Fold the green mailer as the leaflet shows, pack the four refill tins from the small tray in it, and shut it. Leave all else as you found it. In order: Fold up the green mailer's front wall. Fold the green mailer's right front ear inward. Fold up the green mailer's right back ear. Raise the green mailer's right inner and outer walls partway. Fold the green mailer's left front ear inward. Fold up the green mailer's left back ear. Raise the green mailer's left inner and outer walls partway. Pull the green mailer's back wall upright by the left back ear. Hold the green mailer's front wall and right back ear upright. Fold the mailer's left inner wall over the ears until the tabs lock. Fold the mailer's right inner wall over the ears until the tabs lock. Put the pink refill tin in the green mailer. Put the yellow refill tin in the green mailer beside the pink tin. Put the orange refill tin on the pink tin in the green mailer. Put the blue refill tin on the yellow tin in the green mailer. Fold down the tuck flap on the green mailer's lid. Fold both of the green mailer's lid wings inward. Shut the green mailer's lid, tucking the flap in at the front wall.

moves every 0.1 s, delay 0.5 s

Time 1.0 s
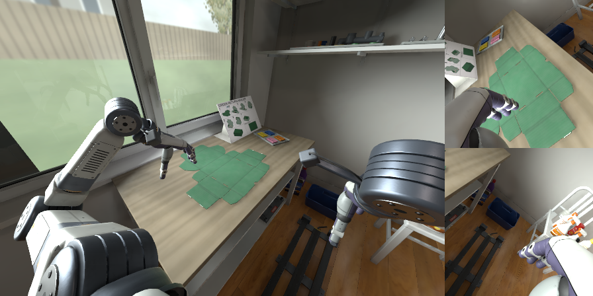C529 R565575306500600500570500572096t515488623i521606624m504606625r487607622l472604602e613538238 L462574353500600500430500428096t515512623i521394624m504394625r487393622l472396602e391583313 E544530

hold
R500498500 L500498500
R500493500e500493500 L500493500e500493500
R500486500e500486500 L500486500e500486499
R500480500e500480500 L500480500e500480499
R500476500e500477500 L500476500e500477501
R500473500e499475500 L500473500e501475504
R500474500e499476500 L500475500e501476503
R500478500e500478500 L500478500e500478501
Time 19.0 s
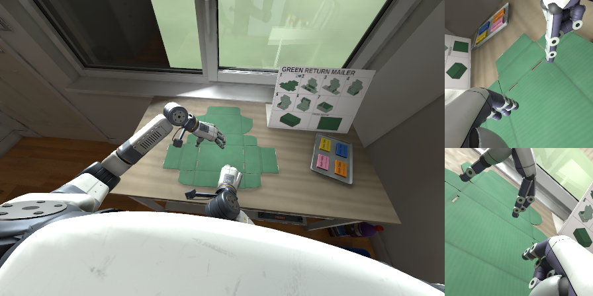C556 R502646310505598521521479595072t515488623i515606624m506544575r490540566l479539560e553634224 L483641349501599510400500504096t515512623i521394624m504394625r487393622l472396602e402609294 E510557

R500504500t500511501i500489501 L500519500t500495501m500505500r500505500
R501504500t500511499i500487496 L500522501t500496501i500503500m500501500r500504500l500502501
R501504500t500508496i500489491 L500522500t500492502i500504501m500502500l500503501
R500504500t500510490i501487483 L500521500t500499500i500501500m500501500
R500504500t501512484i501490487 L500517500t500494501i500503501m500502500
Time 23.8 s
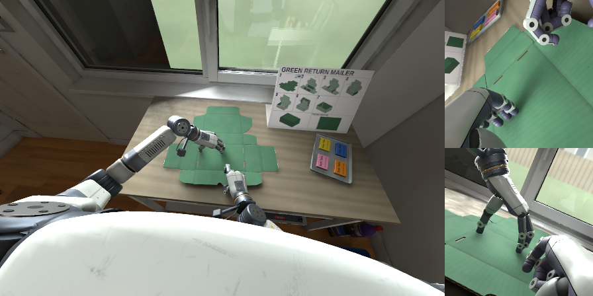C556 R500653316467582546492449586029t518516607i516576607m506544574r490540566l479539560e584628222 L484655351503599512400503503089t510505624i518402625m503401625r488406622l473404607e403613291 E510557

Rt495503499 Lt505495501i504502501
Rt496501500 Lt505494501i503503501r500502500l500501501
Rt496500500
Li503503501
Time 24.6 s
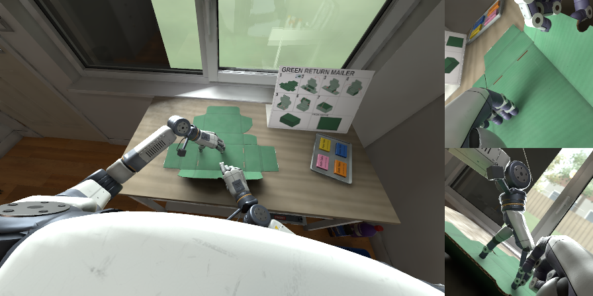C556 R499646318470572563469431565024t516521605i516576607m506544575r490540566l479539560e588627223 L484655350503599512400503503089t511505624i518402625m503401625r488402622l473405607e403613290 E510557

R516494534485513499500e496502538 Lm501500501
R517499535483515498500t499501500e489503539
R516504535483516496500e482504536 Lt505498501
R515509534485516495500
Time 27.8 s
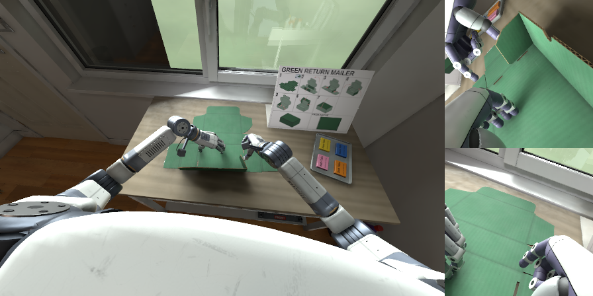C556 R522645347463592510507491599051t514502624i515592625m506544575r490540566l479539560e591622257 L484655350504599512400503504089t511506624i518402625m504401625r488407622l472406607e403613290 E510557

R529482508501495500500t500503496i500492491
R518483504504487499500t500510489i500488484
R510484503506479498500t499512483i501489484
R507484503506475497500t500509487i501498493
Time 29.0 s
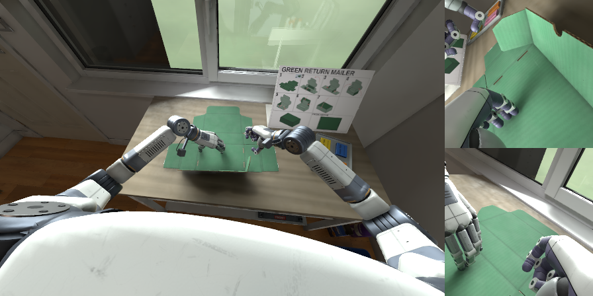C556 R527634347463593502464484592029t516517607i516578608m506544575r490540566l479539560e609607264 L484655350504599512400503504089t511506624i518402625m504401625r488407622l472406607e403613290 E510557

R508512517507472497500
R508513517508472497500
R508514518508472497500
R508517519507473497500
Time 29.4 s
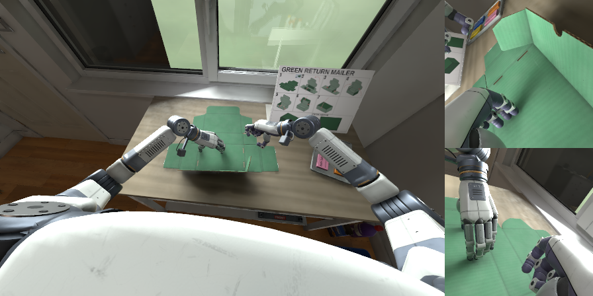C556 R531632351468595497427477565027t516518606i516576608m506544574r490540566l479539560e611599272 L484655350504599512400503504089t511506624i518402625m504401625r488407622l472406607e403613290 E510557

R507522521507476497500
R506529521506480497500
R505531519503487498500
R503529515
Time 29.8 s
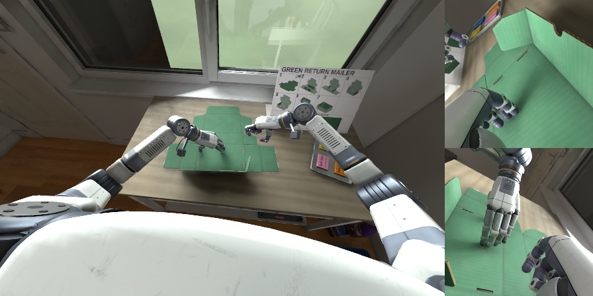C556 R534637357473596496407476528027t516518606i516576608m506544574r490540566l479539560e603598282 L484655350504599512400503504089t511506624i518402625m504401625r488407622l472406607e403613290 E510557

R502522510
hold
R501504503
hold
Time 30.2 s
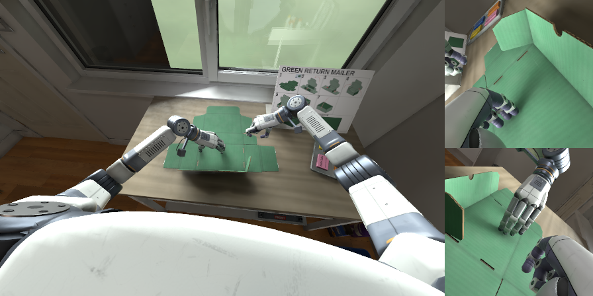C556 R537645365478598497403478491027t516518606i516576608m506544574r490540566l479539560e590595295 L484655350504599512400503504089t511506624i518402625m504401625r488407622l472406607e403613290 E510557

hold
hold
R501502502500500500500
R501503502
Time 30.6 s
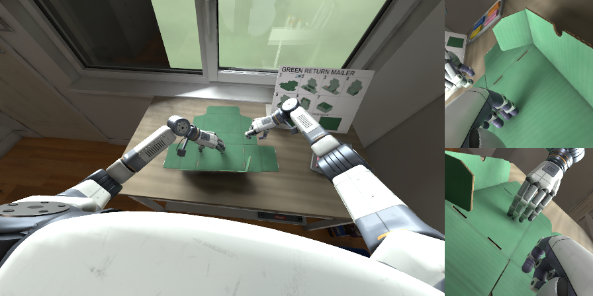C556 R538654369479598497403479487027t516518606i516576608m506544574r490540566l479539560e581593301 L484655350504599512400503504089t511506624i518402625m504401625r488407622l472406607e403613290 E510557

hold
R500503502
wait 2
R500507502
R499512501500499500500
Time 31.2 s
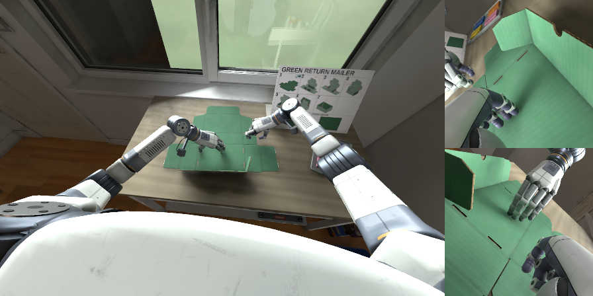C556 R538654369479598497403479487027t516518606i516576608m506544574r490540566l479539560e581593301 L484655350504599512400503504089t511506624i518402625m504401625r488407622l472406607e403613290 E510557

R497512501 L501518496
R496509501 L503518496
R494506502
R493504502
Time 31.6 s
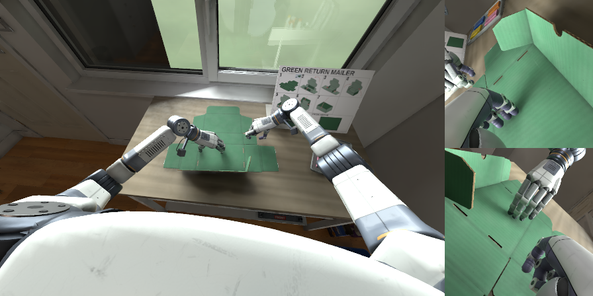C556 R538654369479598497403479487027t516518606i516576608m506544574r490540566l479539560e581593301 L484655350504599512400503504089t511506624i518402625m504401625r488407622l472406607e403613290 E510557

R492504502
R491504502501500501500
R492504500509502504500
R493504498518504507500t498503499
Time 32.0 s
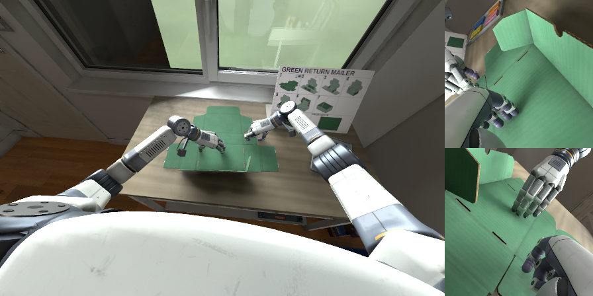C556 R538658369479598497403479486027t516518606i516576608m506544574r490540566l479539560e578594302 L484655350504599512400503503089t511506624i518403625m504402625r488407622l472406607e404613290 E510557

R494503497522505509500t497504499e534528460
R494501498521507512500t497505499e524525462
R493497501513513519500e512526464
R493494504504520525500t498506498e501527467
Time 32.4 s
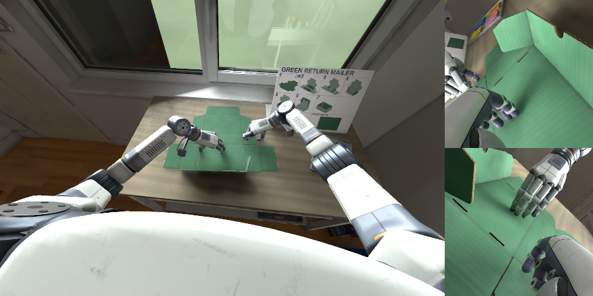C556 R535658370480598498403480486030t518515607i516576608m506544574r490540566l479539560e578594302 L485655350504599512400504504090t511508623i517405626m504402625r488407622l472406607e404613290 E510557

R493494507495526525500e497524471
R494494509488527523500t500507497e497519476
R495492509486521523500
R494490508489512523500
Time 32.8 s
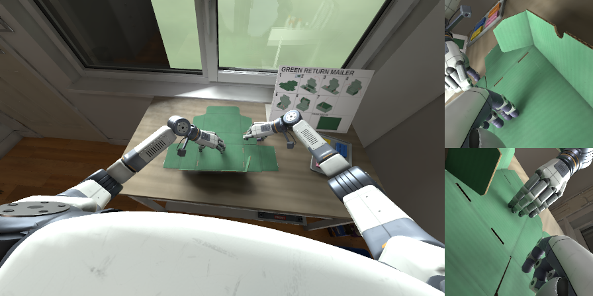C556 R535657370471592527404474488030t517515607i516576608m506544574r490540566l479539560e591604287 L484655350504599512400504504090t511508623i517405626m504402625r488407622l472406607e403613290 E510557

R490488506494505518500
R488488504498502511500t503501500
R491493503499501505500
Rt503499501
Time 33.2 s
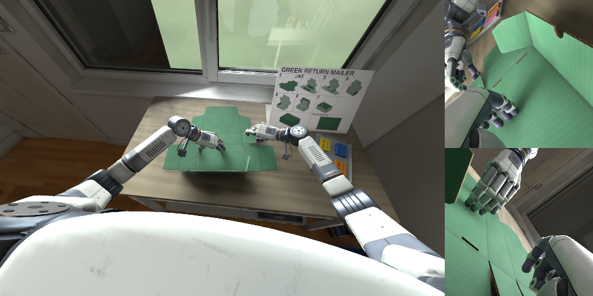C556 R535653372455581537418446521027t514518606i516576608m506544574r490540566l479539560e593613275 L485655350504599512400504504093t512510623i518402625m504403625r488407622l472406607e403613290 E510557

Rt502498501
hold
Rt500498500
hold
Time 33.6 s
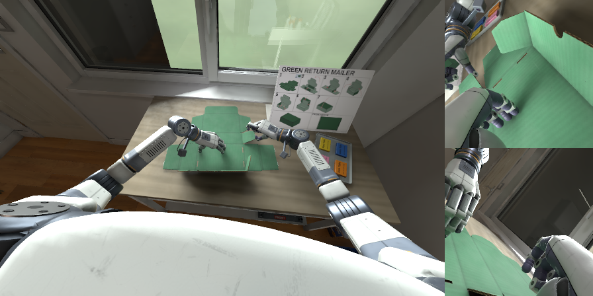C556 R532647373441573535436431535024t515521605i516576608m506544574r490540566l479539560e590616273 L485655350504599512400504503093t512510623i518402625m504403625r488407622l472406607e404613290 E510557

Rt500499500
Rt500499500
R495499503500499498500t500501500i500499500
R484492506500497494500
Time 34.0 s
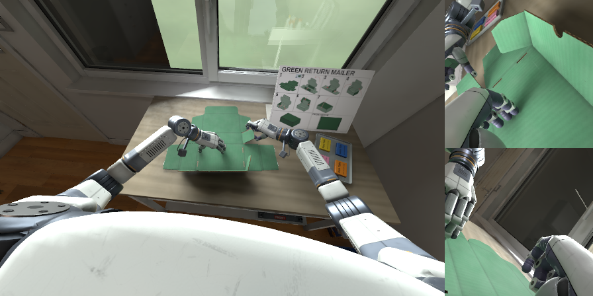C556 R532646373440572535438430536026t517519606i516576608m506544574r490540566l479539560e590616273 L485655350504599512400503504093t512510623i518402625m504402625r488407622l472406607e404613290 E510557

R475490507500495490500t500502500i500498500
R472494506502493485500t500506499i501494498m500500498r500501498l500500498
R471501504503491481500t500511498i501490497m500500497r500500497l501500497
R471506504502491478500t501516496i502486495m500500497r500500497e499479526
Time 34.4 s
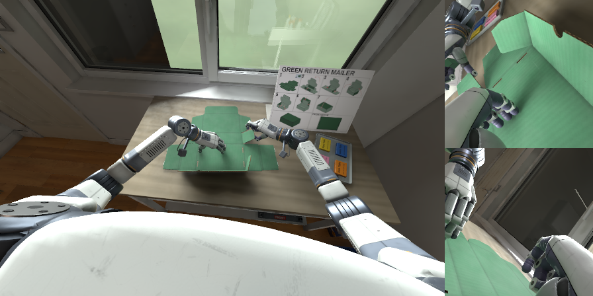C556 R532646373440572535438430536027t517518606i516576608m506544574r490540566l479539560e590616273 L485655350504599512400503504093t512510623i518402625m504402625r488407622l472406607e404613290 E510557

R471511504501492478500t501509498i501493498m500500497r500500497l501501497
R474515504501493479500t501506499i500496500m500500497r500500497
R477520504500493483500t501500501i500500502m500500497r500500497l500500498
R482523504500494489500t501500501i500499502m500500497r500501498l500500498
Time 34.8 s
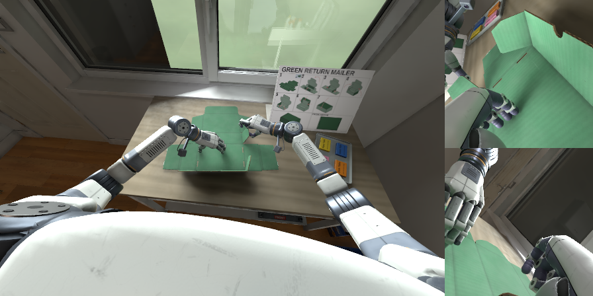C556 R523643374448579532426440530024t517519606i517573607m506544574r490540566l478539559e590612278 L485655350504599512400503503093t512510623i518402625m504402625r488407622l472406607e404613290 E510557

R491516502500495493500t500495502i499504503m500501504r500500504l500500503
R504500501500495494500t499495503m500500506l500500504
R515486501499495495500t499492503i499505501m500500506
R523480500499494496500t499493502m500500502r499500502l500500502
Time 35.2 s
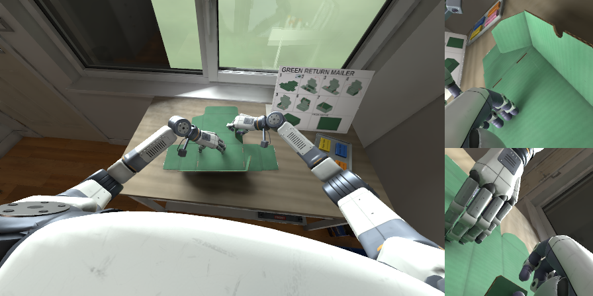C556 R512647375472591530408465518005t517533604i518562604m506544570r490540562l479540555e587605289 L485655350504599512400503504093t512510623i518402625m504402625r488407622l472406607e404613290 E510557

R527477497498493496500t499492501i499504500m500500501
R528474493498492496500t500497499r500500501l500499501
R532478488496491498500t499494499i499509500
R540489481492490500500t499496499i499507500e526488493
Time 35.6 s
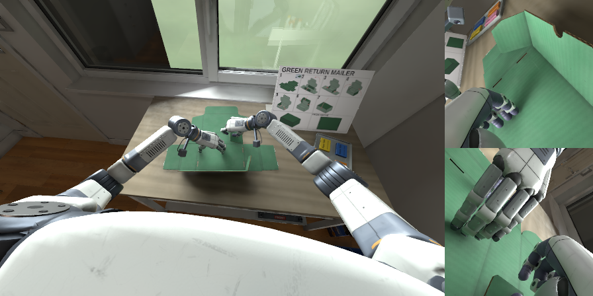C556 R508652375482594528403478510009t518530606i518564607m506544572r491540564l479540557e582602294 L485655350504599512400503504093t512510623i518402625m504402625r488407622l472406607e404613290 E510557

R546500477489490501500
R548507475487491502500
R546514474487492502500
R546519474488493502500
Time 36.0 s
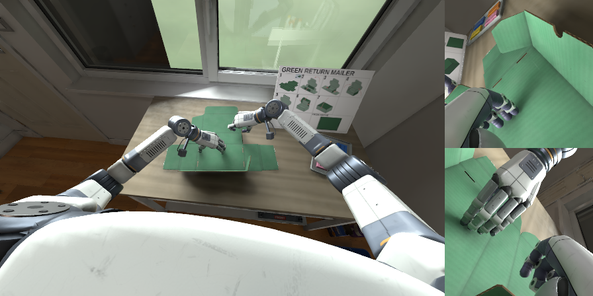C556 R518642373485596525401485501020t517521607i517569608m506544574r490540566l479539559e590597294 L485655350504599512400503504093t512510623i518402625m504402625r488407622l472406607e404613290 E510557

R541523476491494502500
R534528479
R526527484497499500500
R519524488
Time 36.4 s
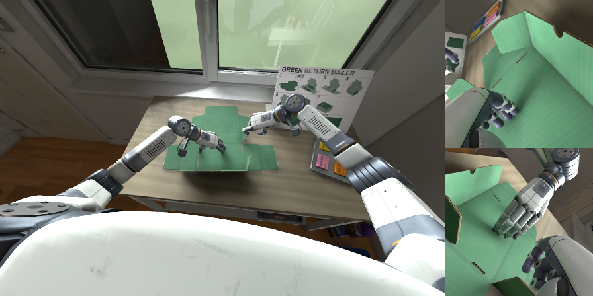C556 R536639363482598511402483489027t516517606i516576608m506544574r490540566l479539559e600593290 L485655350504599512400503504093t512510623i518402625m504402625r488407622l472406607e404613290 E510557

R511516493
R505508498500499500500
hold
hold
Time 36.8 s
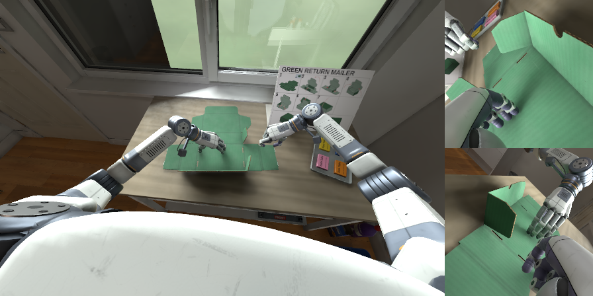C556 R553648351479598498404479483027t516517606i516576608m506544574r490540566l479539559e606595284 L485655350504599512400503504093t512510623i518402625m504402625r488407622l472406607e404613290 E510557

hold
R501502502
R501505502e501498501
R500510501
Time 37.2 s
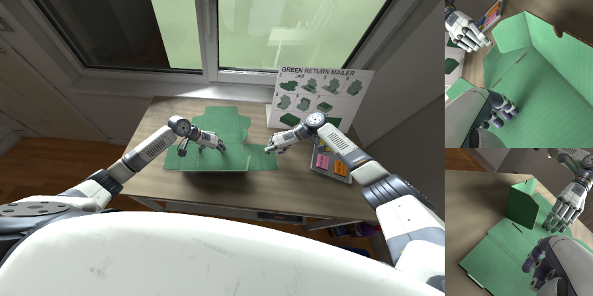C556 R559654347480598496404479483027t516517606i516576608m506544574r490540566l479539559e607597280 L485655350504599512400503504093t512510623i518402625m504402625r488407622l472406607e404613290 E510557

R499512502500501500500 L502518497
R496511502 L504518497
R495508502 L505518497
R494505502
R493504502
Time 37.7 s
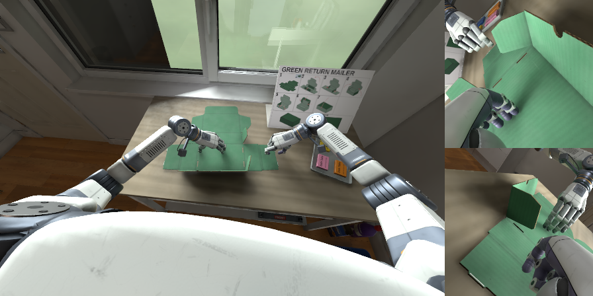C556 R559655347480598496404479483027t516517606i516576608m506544574r490540566l479539559e607596280 L485655350504599512400503504093t512510623i518402625m504402625r488407622l472406607e404613290 E510557

R492504501
R492504500509502505500t500502500
R493503498527506512500t500503499
R494499497530512519500
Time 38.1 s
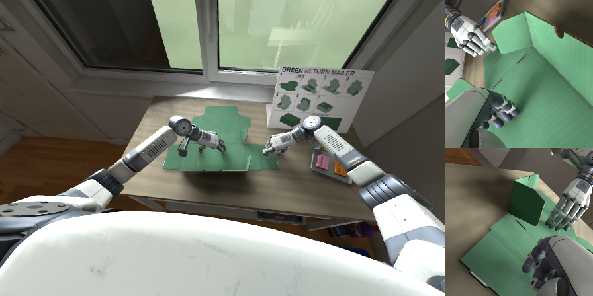C556 R557658347480598497403480483027t516517606i516576608m506544574r490540566l479539559e607597281 L486655350504599512400504504093t512512622i518403626m504404625r488407622l472406607e405614291 E510557

R494496499516518525500t498505499
R494494505501523526500t499506498e498518467
R494495508491528523500t499507497 L501519498i503496500r500494500l500495498
R493493509487525522500t500508497
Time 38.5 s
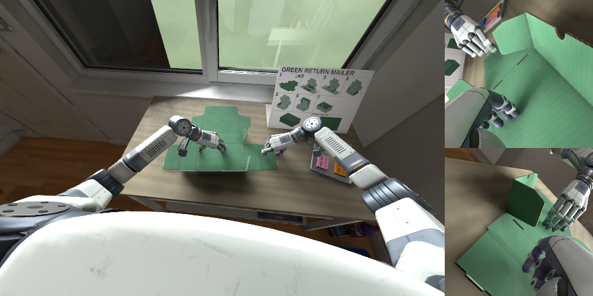C556 R555657348477597508404478484031t518514607i516576608m506544574r490540566l479539559e607598278 L486655350505599511400504504094t513513622i518405626m504402626r488407622l472406607e404613290 E510557

R495491508486517523500
R493487507490509522500 Li503496500
R490483506495503518500t503504499 Lt502490503i503497500
R489484504499500513500
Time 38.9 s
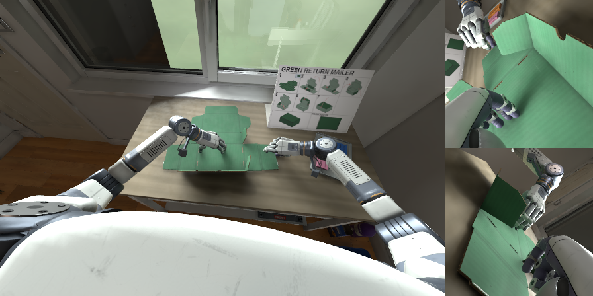C556 R555654349457583536412452506030t515515608i516576608m506544574r490540566l479539559e612606259 L486655350504599511400504504093t513512622i518406626m504402626r488407622l472405607e404614290 E510557

Rt502501500 Lt502488503i503498500m500501500
R501499502t501500500 Lt502485503i503501500m500502500
Rt501499500 Lt502483503i503503500
Lm500502500
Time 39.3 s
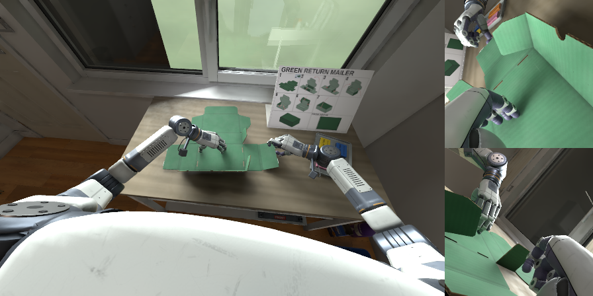C556 R555648351442574533433433533025t514520605i516576608m506544574r490540566l479539559e611610253 L486655350504599511400504504093t513512623i518406627m504402626r488401622l472401605e404614291 E510557

Rt501498501 Lt502484503i503502501m500501500
R499499502t500498501 Lt502488502i503501500m499500500
R492487502499501499500 Lt502490502i503499500m500499500
R484473501499501498500t500499500e514488498 Lt502491502m500498500
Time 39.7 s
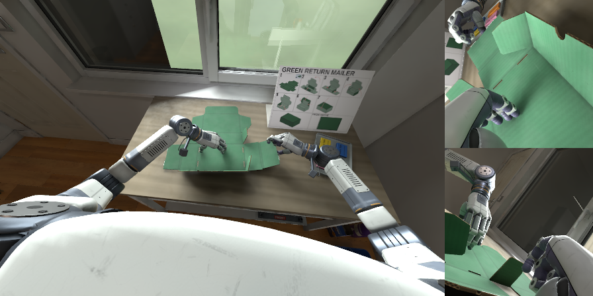C556 R553644351436569533439428533024t517521605i516576608m506544574r490540566l479539559e609611253 L486655350504599511400503504091t513510623i518405626m504403626r488401622l472401605e405613291 E510557

R476468501499501494500 Lt502492502i503498500
R469469502499500490500 Lt502493502
R463474503500500487500 Li503497500
R460479503500500485500 Lt502493501
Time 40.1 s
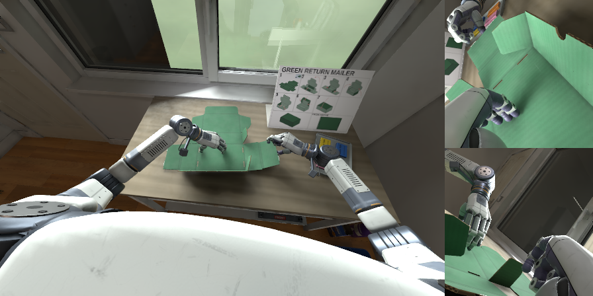C556 R552643351436569533439428533027t517518606i516576608m506544574r490540566l479539559e609611252 L486655350503599511400503504090t513509623i518405626m504404625r488401622l472401605e405613291 E510557

R457485503499500484500 Lt502494501
R456491503499500484500t499500500
R456497503500500486500
R456502503500500488500
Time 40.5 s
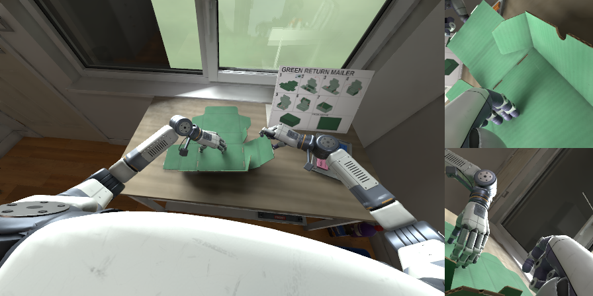C556 R541630351445576533431436534027t517517606i516576608m506544574r490540566l479539559e616605254 L486654350503599512400503504091t513510623i518406625m504402625r488401622l472401605e405613291 E510557

R458509503499501489500
R464511504499501491500
R493504504
R523496503500500502500t501500500
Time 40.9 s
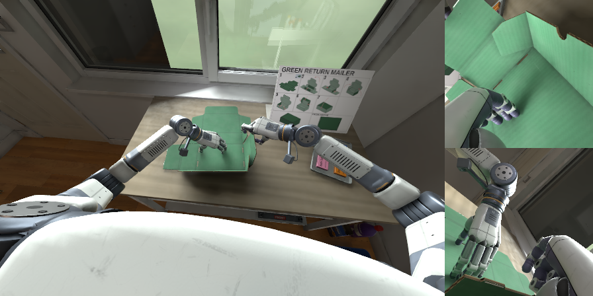C556 R524624351464587533418453534028t516517606i516576608m506544574r490540566l479539559e619593268 L486654350503599511400503504091t513510623i518406625m504402625r488401622l472401605e405613291 E510557

R544495502500500505500
R550498501500500505500 L500518497498499503500
R550503502500500504500 L498509496498493502500
R547507502 L496497495497486499500
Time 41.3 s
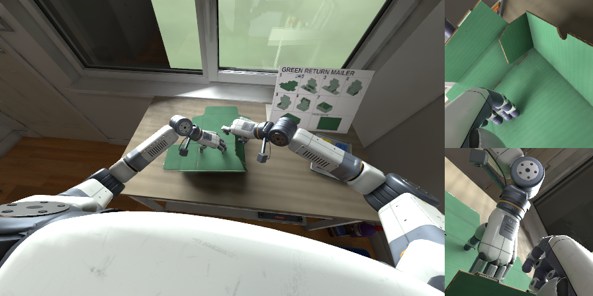C556 R508627351477592533412465534028t515517606i516576608m506544574r490540566l479539559e608596280 L486654350503599511400503504091t513510623i518406625m504402625r488401622l472401605e405613291 E510557

R541501502499500495500 L496482495497479496500
R530492500499499487500e512477499 L494468496498475494500t504498501i500499500m500499500
R500489500497493482500 L491464495499474493500i500499500
R471492501494487480500 L489467494499474493500
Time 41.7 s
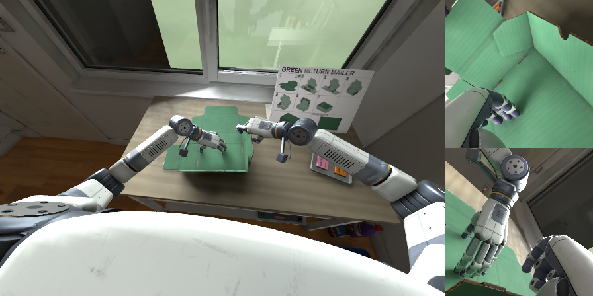C556 R525625350472590533415461534028t516517607i516576608m506544574r490540566l479539559e617590273 L486654350503599511400503502091t511510623i519405626m504402625r488401622l472401605e405613291 E510557

R450501504490483482500 L484475493498474493500
R444509504489481486500 L479482490498473492500e490506465
R448511502489482491500 L474490486498473492500e490507456
R460508501492486493500 L471495483498474493500e492505450
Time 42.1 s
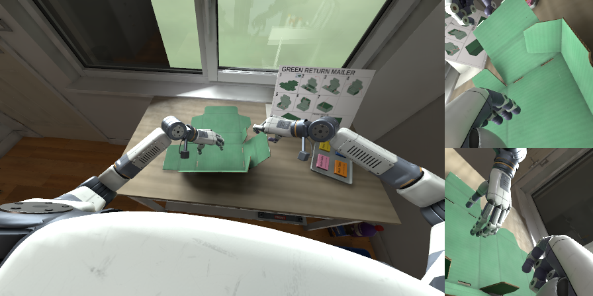C556 R540624350481593532410470533028t516517607i516576608m506544574r490540566l479539559e624583266 L484645347507599509405509471088t515505624i521402625m504402625r488401622l472401605e400614284 E510557

R478504500496492496500 L469499481498474493500
R492502500499497499500 L468502481498474493500
L467503482498474493500
L467502482498474493500
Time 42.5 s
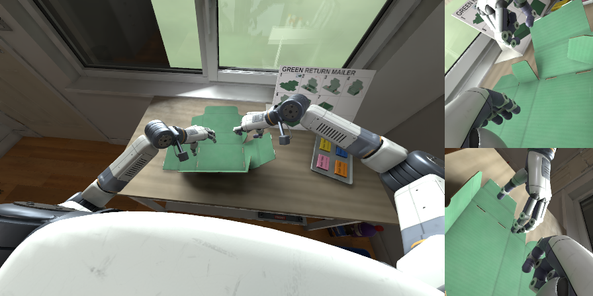C556 R524625350496598518401493514028t516517607i516576608m506544574r490540566l479539559e611581287 L478636344513599510421517441088t515505624i521402625m504401625r488401622l472401605e395615271 E510557

L467503481498474493500
R500500500 L467506480498475494500
L472513479498479495500
L479521479499484496500
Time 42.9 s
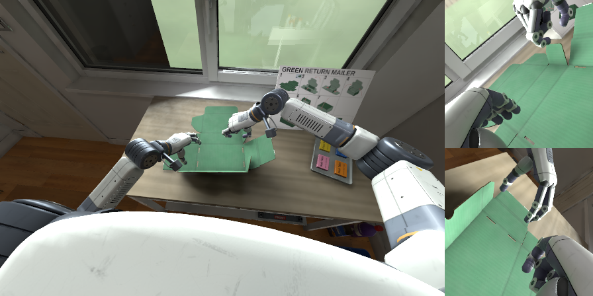C556 R513627350500599511400500500028t516517607i516576608m506544574r490540566l479539559e600581297 L464635336520597514456522413088t515505624i521402625m504401625r488401622l472401605e393617249 E510557

L489524483499491498500
L496522487
L500514493
L501506498
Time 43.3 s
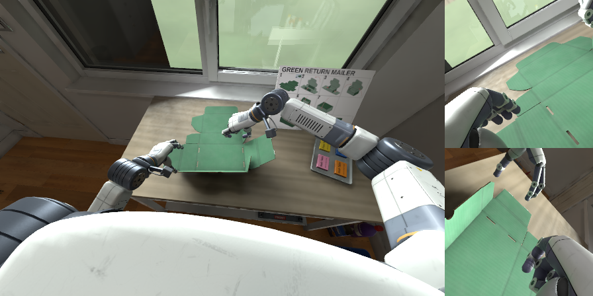C556 R513627350500599511400500501028t516517607i516576608m506544574r490540566l479539559e600581297 L450636328524595520493522403088t515505624i521402625m504401625r488401622l472401605e400617225 E510557

hold
hold
hold
hold
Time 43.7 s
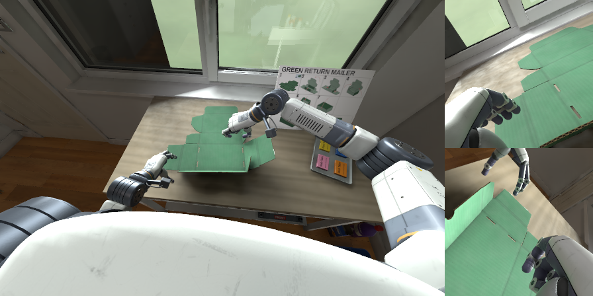C556 R513627350500599511400500501028t516517607i516576608m506544574r490540566l479539559e600581297 L445645321524595522505521402088t515505624i521402625m504401625r488401622l472401605e408614209 E510557

hold
R500499499
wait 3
Rt500500501i500502501
Rt501492508i499513505m499503509r500500503l500500501
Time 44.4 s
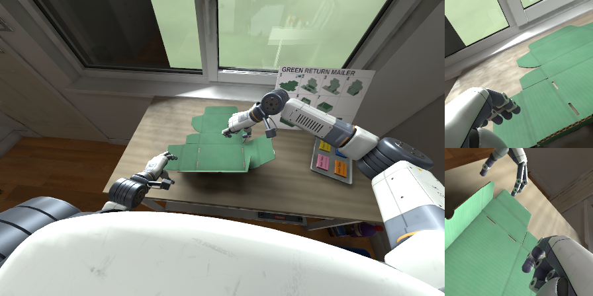C556 R513627350500599511400500501028t516517607i516576608m506544574r490540566l479539559e600581297 L446646321524595522505521402088t515505624i521402625m504401625r488401622l472401605e408614209 E510557

Rt501477513i501532506m498523533r499505523l501499512
Rt500462507i503540500m498561538r496539547l497518539
Rt497457491i506534494m499573522r495579537l493559540
Rm500561499r495580511l489582509
Rt499487489i502510496r502544493l492561487
Rr503515493l499526484
